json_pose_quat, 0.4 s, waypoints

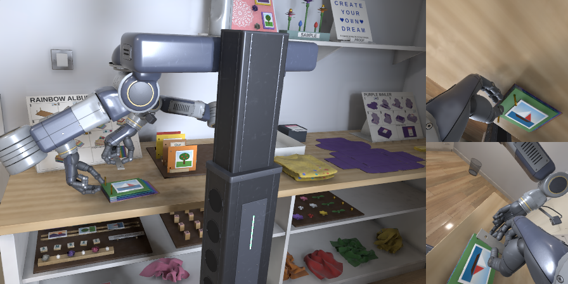R 308 189 111, -5 1 -100, 9 100 1, 9, tips 19 29 107, 18 62 108, 6 45 65, -10 42 58, -22 41 52. L 326 250 46, -35 -80 -48, -7 -50 87, 10, tips 14 -35 124, 23 -60 125, 7 -61 125, -10 -42 57, -22 -41 52. Base. Camera -763 532 556, 79 -53 -30, -54 -84 6
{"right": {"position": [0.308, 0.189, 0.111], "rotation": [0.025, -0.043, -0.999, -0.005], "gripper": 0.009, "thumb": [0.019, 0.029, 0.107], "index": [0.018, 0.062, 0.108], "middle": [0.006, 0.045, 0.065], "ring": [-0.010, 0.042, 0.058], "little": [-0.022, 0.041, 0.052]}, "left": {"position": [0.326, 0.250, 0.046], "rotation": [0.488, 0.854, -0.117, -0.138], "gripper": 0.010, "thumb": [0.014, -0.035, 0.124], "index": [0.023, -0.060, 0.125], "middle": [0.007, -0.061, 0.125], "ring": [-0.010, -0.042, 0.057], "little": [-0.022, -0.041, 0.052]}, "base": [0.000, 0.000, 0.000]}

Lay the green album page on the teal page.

{"right": {"position": [0.312, 0.227, 0.087], "rotation": [0.029, -0.012, -0.999, -0.012], "gripper": 0.000, "thumb": [0.018, 0.031, 0.105], "index": [0.019, 0.057, 0.106], "little": [-0.021, 0.040, 0.053]}, "left": {"position": [0.351, 0.295, 0.068], "gripper": 0.011, "thumb": [0.015, -0.034, 0.124], "index": [0.023, -0.059, 0.125], "middle": [0.007, -0.060, 0.125], "ring": [-0.010, -0.041, 0.065], "little": [-0.022, -0.039, 0.059]}}
